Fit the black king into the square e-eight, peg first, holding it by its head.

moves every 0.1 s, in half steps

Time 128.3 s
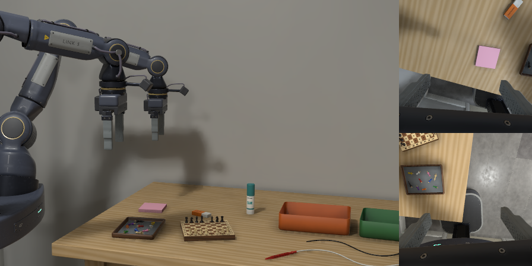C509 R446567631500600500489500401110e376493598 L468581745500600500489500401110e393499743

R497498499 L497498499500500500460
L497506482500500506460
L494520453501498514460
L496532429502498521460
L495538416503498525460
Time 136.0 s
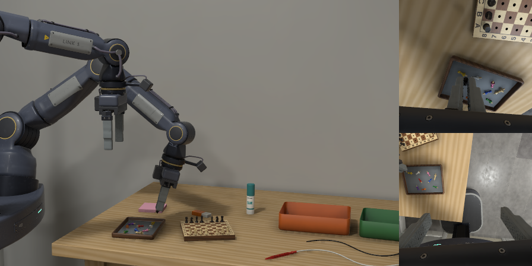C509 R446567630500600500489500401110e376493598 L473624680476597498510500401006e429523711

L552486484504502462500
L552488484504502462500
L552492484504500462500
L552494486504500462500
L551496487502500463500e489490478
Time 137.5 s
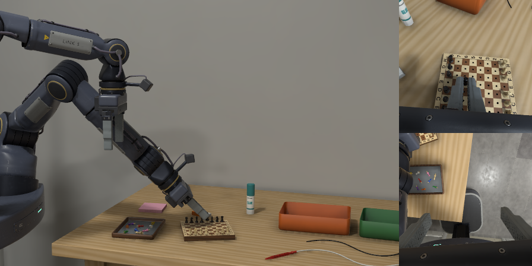C509 R446567630500600500489500401110e376493598 L506627671571570507509500400006e410529660

hold
L499500503499500498500
hold
hold
L497504503502500499500
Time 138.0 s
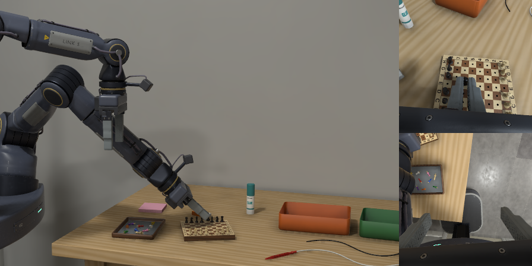C509 R446567630500600500489500401110e376492598 L506627671573569507509500400006e408532656

L497508503503500501500
L496506501
hold
hold
hold
L499500503502500499500
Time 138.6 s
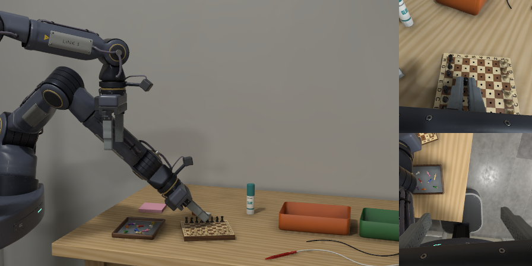C509 R446567630500600500489500401110e376492598 L506628671572569507509501400006e408533656

L499502503
L498504501
L498504501
hold
L498504501
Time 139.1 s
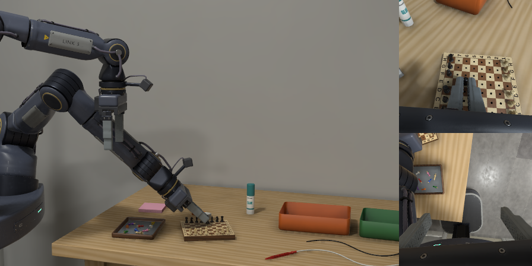C509 R446567630500600500489500401110e376492598 L506629671572568508509502400006e408534654

hold
hold
hold
L498498501500500500500
L498494501
hold
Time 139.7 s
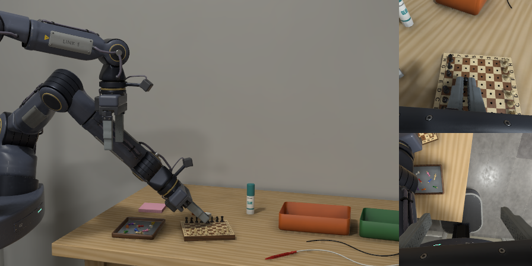C509 R446567630500600500489500401110e376493598 L506628671573568508509502400006e408534654

L499494503498500501500
L501498502
L501502502
L498504501
L498504501
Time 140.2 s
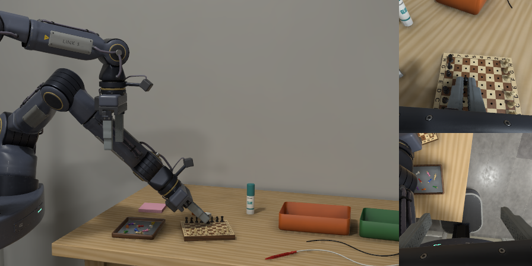C509 R446567630500600500489500401110e376492598 L506629671572569508509501400006e408534655

hold
L499502503
hold
L498500501
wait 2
L498502501500500500506
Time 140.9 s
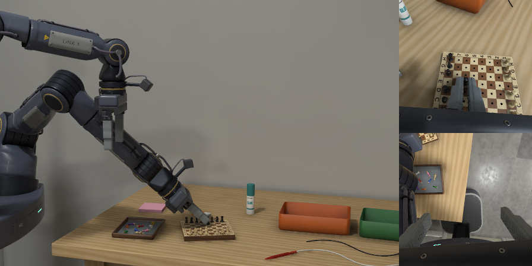C509 R446567630500600500489500401110e376492598 L506630671572569508509501400006e408535654

L498504501500500500510
L498502501499500498507
hold
hold
L499500503
hold
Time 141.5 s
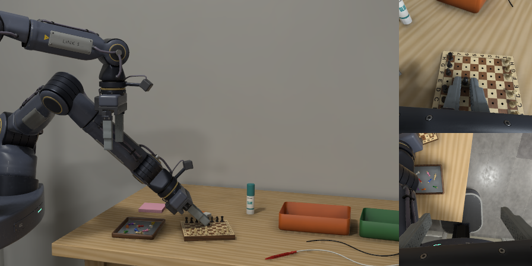C509 R446567630500600500489500401110e376492598 L506631671573568508509501400013e408536653

hold
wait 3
L498498501499500513500
L501496502497500525500
L506490504495500526500
L507486502495500526500
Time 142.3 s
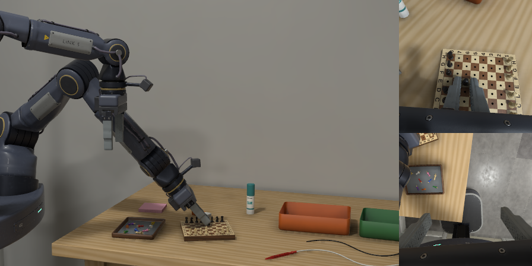C509 R446567630500600500489500401110e376493598 L507630671562578506509501400013e418526672

L506488500496500523500
L505490502497500519500
L501494502498500512500
L500496500500500506500
hold
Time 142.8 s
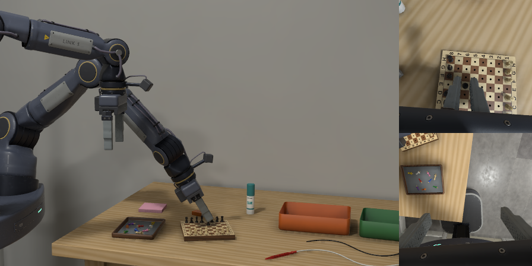C509 R446567630500600500489500401110e376492598 L508628671550586505509501400013e425524689

hold
hold
hold
L498500501500500500497
hold
L498498501
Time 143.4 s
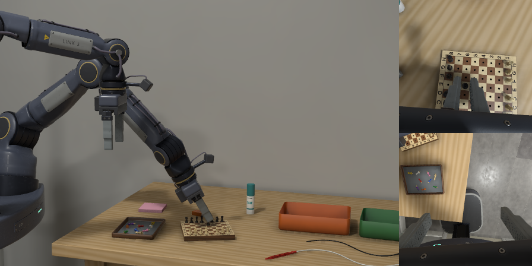C509 R446567630500600500489500401110e376492598 L508628671550587505509501400013e426524690

hold
hold
L498498501499500498497
hold
L498498501500500500497
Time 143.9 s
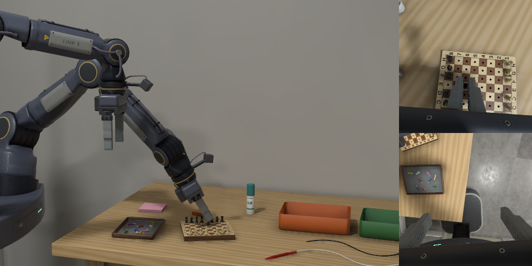C509 R446567630500600500489500401110e376492598 L508628671550586505509500400006e425524689

hold
hold
hold
L498498501500500500506
hold
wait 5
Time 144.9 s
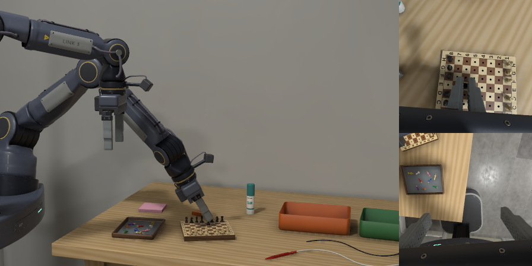C509 R446567630500600500489500401110e376492598 L508628671550586505509501400006e426524690

L498494501
L498490501
L498486501
L496486501
L497488508
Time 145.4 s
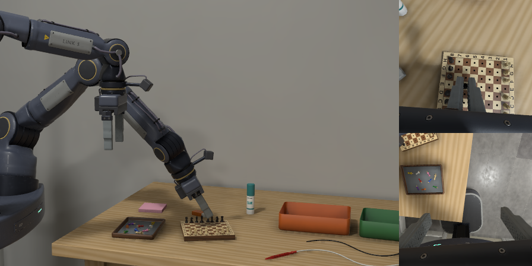C509 R446567630500600500489500401110e376492598 L508626672550586505509501400006e425522690

L497490519
L498494527
L496498527
L494500524
L497502519
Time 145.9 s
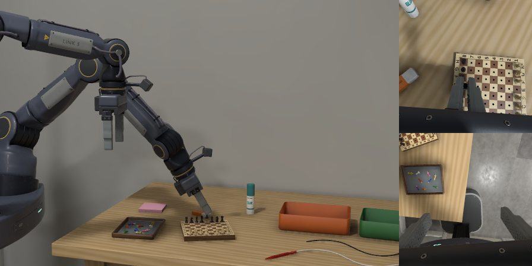C509 R446567630500600500489500401110e376492598 L507625678550586505509501400006e424520694

L498504512
hold
hold
hold
L497502499
L498504501
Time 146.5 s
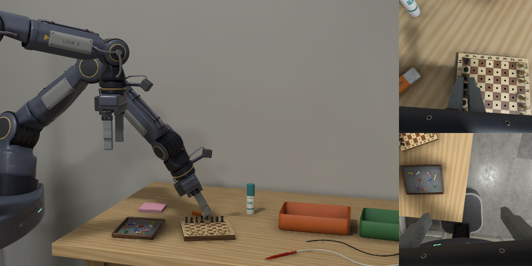C509 R446567630500600500489500401110e376492598 L507626679550586505509501400006e425521694

L500504500
L498504501
L498504501
L498502501
hold
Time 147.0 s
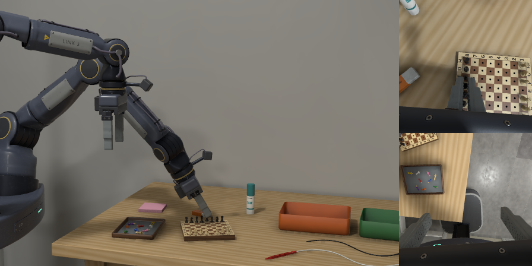C509 R446567630500600500489500401110e376492598 L508628679550586505509501400006e425521694

hold
L498500501
L498504501
L498504501
L498502501502500499510
L498502501502500499509
